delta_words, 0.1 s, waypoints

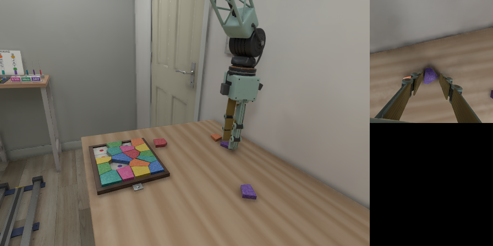R 195 319 680, 0 100 0, 14 0 -99, 59. Camera 356, 3 37 93, 100 -7 0

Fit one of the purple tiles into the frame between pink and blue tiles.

R down 4 tipaway 0
